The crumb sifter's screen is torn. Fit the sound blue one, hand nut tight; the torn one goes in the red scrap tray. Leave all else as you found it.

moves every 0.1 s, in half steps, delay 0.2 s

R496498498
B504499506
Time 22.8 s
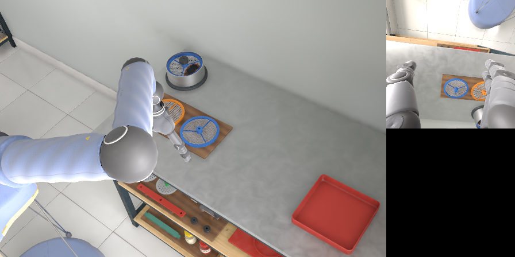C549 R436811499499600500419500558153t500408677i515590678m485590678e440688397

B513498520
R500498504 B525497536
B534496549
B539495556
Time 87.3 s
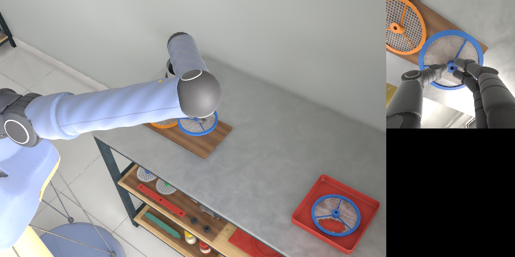C549 R459832557500600501598500478012t500482675i515517677m485516678e473704457

R486468572500492500500t500512496i500491497m500490496
R487488575500492500500t500511496
R486494582500492500500
R482496594502490501500i500492497
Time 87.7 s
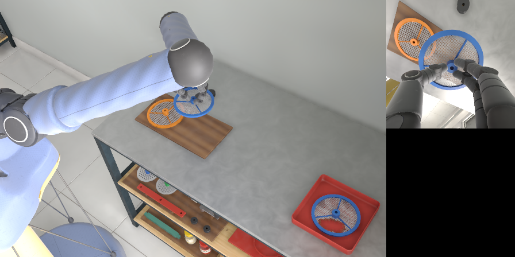C549 R457824574500600499599499484012t500482676i515517677m485516678e470690475

R481496598502490501500t500510496m500491497
R481496598503490500500e485488596
R483496597504490501500i500493497
R484496595503490500500
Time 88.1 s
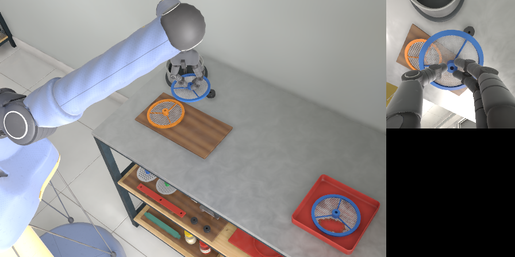C549 R454824593500600499600500491012t500482676i515517677m485516678e465683500

R483496597503488500500
R481496598503488500500
R481496598503492500500e476508589
R483496597503494500500
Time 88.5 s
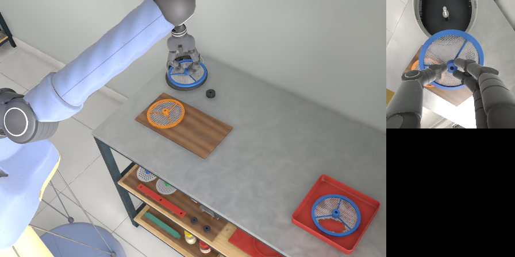C549 R450824615500600499600500499013t500482676i515517677m485516678e458680523

R485500591
R486502582503498500500
R488504563
R491510538
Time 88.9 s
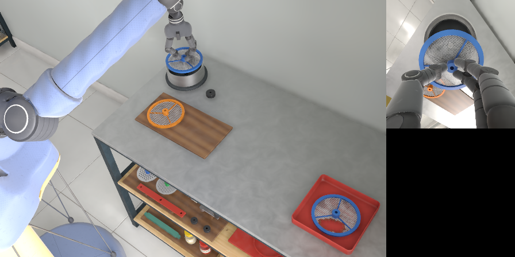C549 R447825636500600499600500502013t500482676i515517677m485516678e451681541

R495514516
R498512503e508522509
R498510499
R498510499
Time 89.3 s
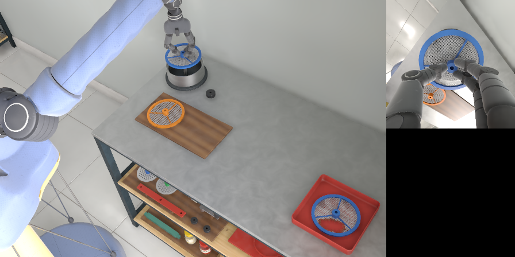C549 R446828642500600500600500502013t500482676i515517677m485516678e450684547

R497506498
R497502498
hold
R498498499
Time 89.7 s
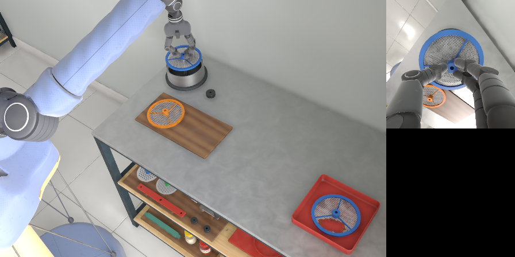C549 R446830642500600500600500502013t500482676i515517677m485516678e450685547

hold
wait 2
R496496499
R494500498
R494504498
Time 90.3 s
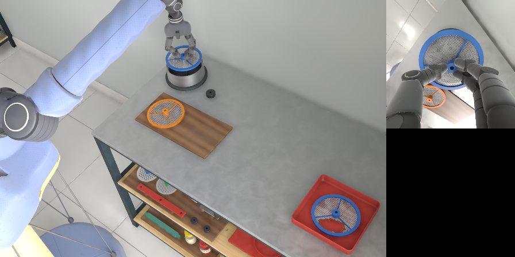C549 R446831642500600500600500502013t500482676i515517677m485516678e450686547

R496506499
R498506499
R498506499
R497506498
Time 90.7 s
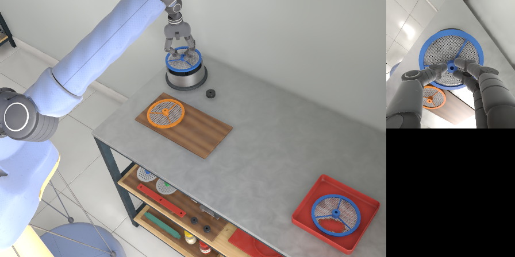C549 R446832642500600500600500502013t500482676i515517677m485516678e451686548

R497506498
R498506499
R497506500
R496506499
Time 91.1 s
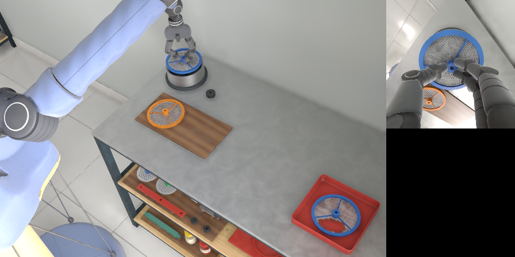C549 R446835642500600500600500502013t500482676i515517677m485516678e451688549

R497506498
R498506499
R498506499
R498506499
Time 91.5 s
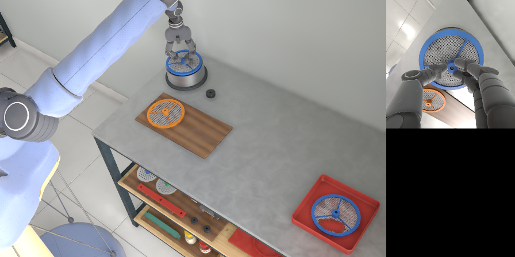C549 R446837642500600500600500502013t500482676i515517677m485516678e451689550

R498506499
R496506499
R496506499
R497508498
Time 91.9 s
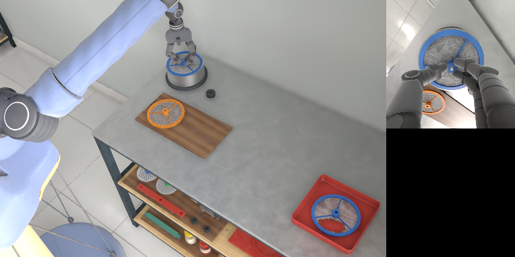C549 R446839642500600500600500502013t500482676i515517677m485516678e451690550

R498506499i500493498m500490496
R498506499
R497506500
hold
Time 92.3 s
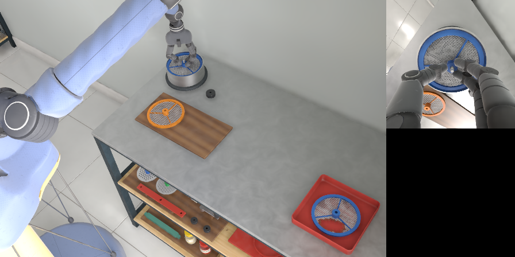C549 R446842642500600500600500502012t500482676i515517677m485516677e451691551

R498496499
hold
hold
R497496498
hold
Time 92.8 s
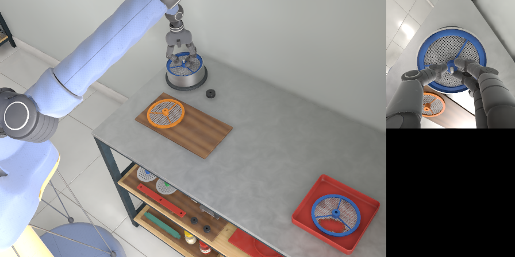C549 R446841642500600500600500502012t500482676i515517677m485516677e451691551

hold
Rt500506498i500496499m500494498
Rt500501500i500499500m500499500
Rt500499500i500501500m500501500
R497496498t500498500i500503500m500503500
R498480499t500496500i500504500m500504500
R498460499t500493500i500507500m500509500
R500440493t500484500i500515500m500516500
R510432483i500514500m500515500
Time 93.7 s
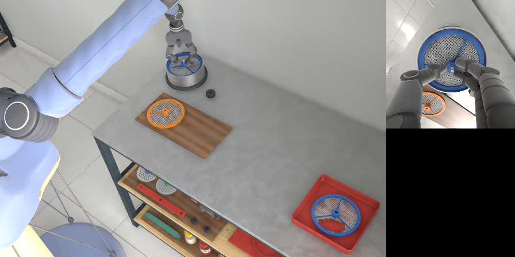C549 R446837642500600500600500502023t500476676i515522678m485521678e451688550

R532446457500502500500i500510500e517482450
R551470431499504502500e532496434
R561488421499506502500e535504429
R563496419498506499500e534508431
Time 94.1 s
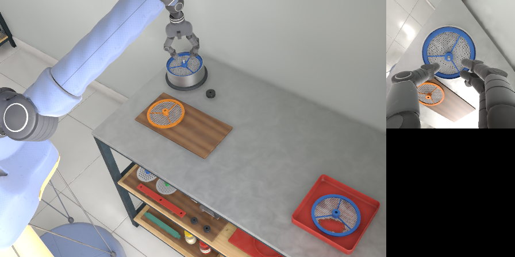C549 R451827635500600501600500501050t500463676i515535678m485535678e454683537

R563498420498506499500e533510430
R559504422498506499500e531514436
R548532433498506499500e529530454
R537560448498506499500
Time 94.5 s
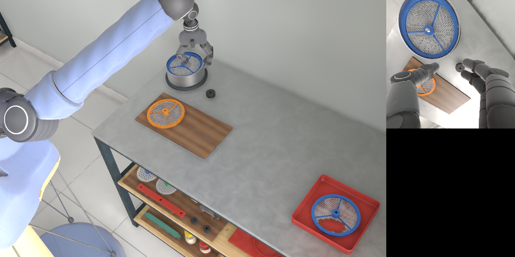C549 R466827617499600501600501497051t500463676i515536678m485536678e462684520

R523570470498504499500
R508564489
R498546496501502498500
R497526498
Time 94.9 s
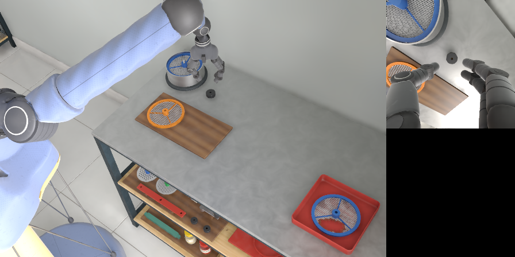C549 R473841608499600500600501493051t500463676i515536678m485536678e466692518

R496510495
R497502498500500500500
hold
hold
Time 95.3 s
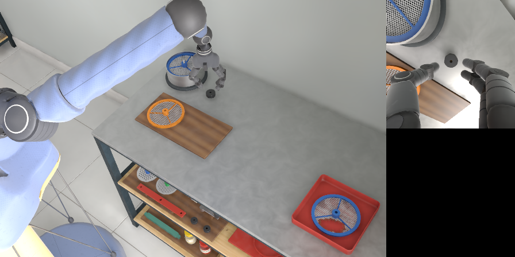C549 R473847607500600500600500492051t500463676i515536678m485536678e467694519

hold
hold
hold
R498510499
R498524499t500503500i500497500m500498500
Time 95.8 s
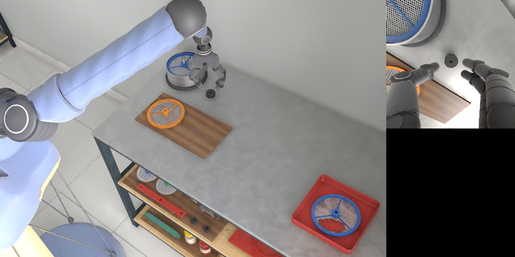C549 R473847607500600500600500492051t500463676i515536678m485536678e466694519

R497538500t500500501i500499500m500500501e510534517
R498544499t500504500i500497500m500497500
R500534497t500499500i500501500m500499500
R497518500t500499500
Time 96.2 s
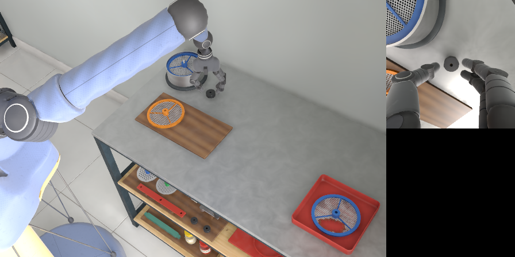C549 R473855607500600500600500492049t500464677i515535678m485535678e468699522

Ri500501500m500501500
R497498498
hold
hold
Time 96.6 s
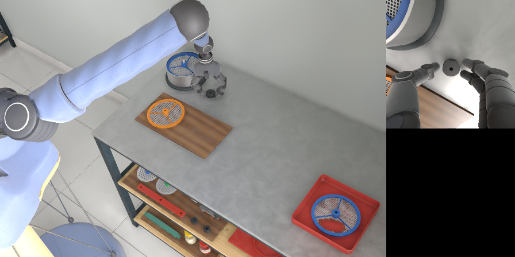C549 R473858608500600500600500492049t500463677i515535678m485535678e468700523

hold
Rt500509500i500492500m500491500
R498496499t500503499i500498499m500497499
Rt500513497i500490498m500490498
Rt500505500i500496500m500495500
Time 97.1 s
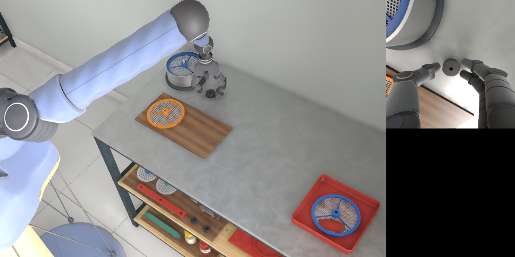C549 R473858608500600500600500492040t500468677i515531678m485530678e468700523

Rt500503501m500497501
Rt500505499i500497500m500496499
Rt500517494i500488497m500488496
Rt500525489i500482493m500481493
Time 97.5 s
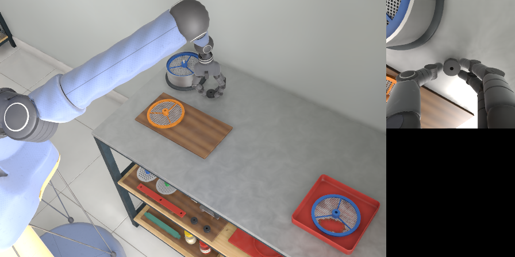C549 R473858607500600500600500492034t500472677i515528678m485528678e468700523

R498488499t500522491i500484494m500483494
R498470499t500522492i500483495m500482495
R497448498t500521492
R497430498
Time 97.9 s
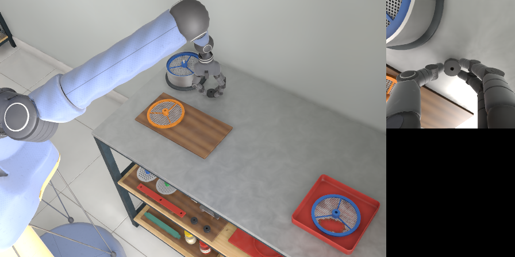C549 R474855607500600500600500492030t500474675i515527677m485527677e468699522

R496414499t500520493m500482494e492466477
R496404502498498499500e490462477
R488406516498496499500
R471420536499494502500t500519493i500485495m500484495
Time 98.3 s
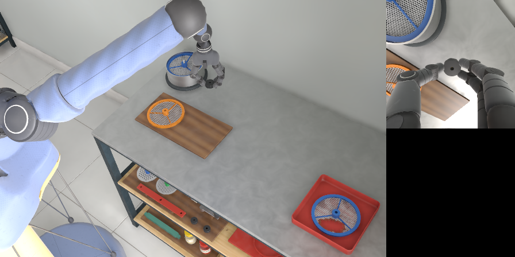C549 R473838608500600501600500493030t500474676i515527677m485527678e466690515

R452444557499492502500
R443472570498492499500t500518494i500486496
R438490576498494499500m500485496e472500581
R434496578500494500500
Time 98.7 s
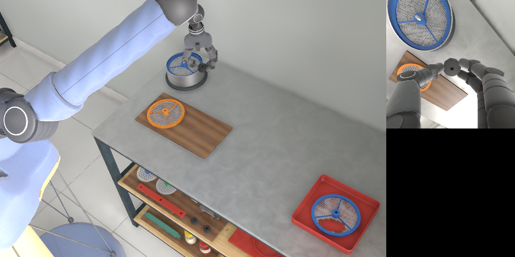C549 R464826619500600500600500498031t500474676i515527677m485527678e459682524

R438498573502494501500
R443498570502496501500t500517494
R451504556i500487496m500486495
R466510539t500516494
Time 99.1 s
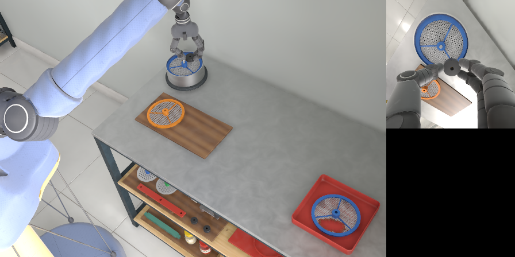C549 R452826636500600500600500502031t500474676i515527677m485527678e452682541

R480514520m500486496e498524526
R491514506e506524512
R497512498
R498508499
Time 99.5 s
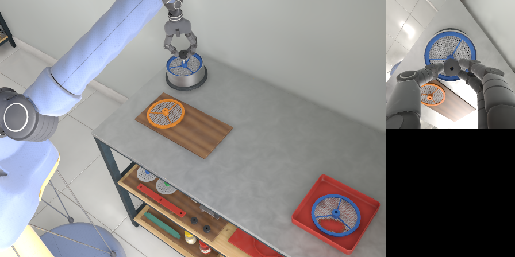C549 R447829642500600500600500502031t500474676i515527677m485527678e450684547

R498504499
R497502500
hold
hold
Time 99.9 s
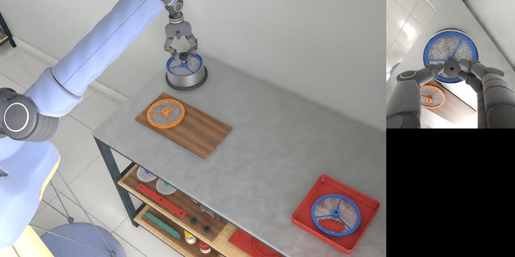C549 R447831642500600500600500502031t500474676i515527677m485527678e450685548

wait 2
R497498498
R494500495
R494502495
R497504498
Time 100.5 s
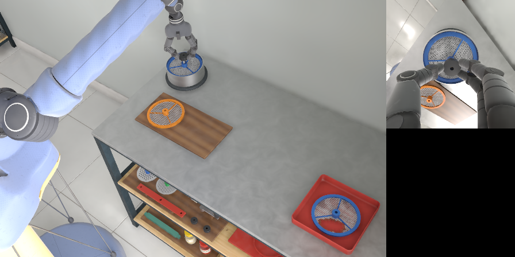C549 R446832642500600500600500502031t500474676i515527677m485527678e450686548

R497508498
R497508498
R497508498
R498508499
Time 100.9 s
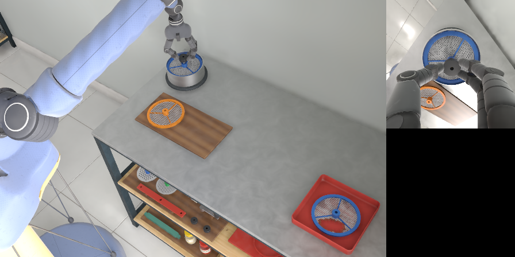C549 R446834642500600500600500502031t500474676i515527677m485527678e450687549

R498508499
R497508498
R498496499
hold
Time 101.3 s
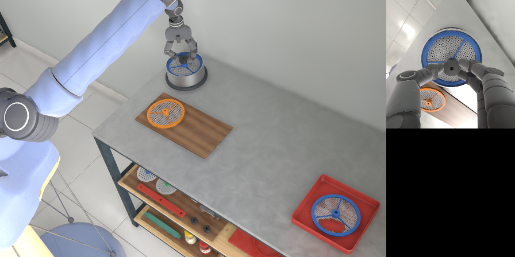C549 R446836642500600500600500502031t500473676i515527677m485526678e450687549

hold
R497496498
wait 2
R497496498500516500500t500518494m500486496
R498498499500538500500e515524496
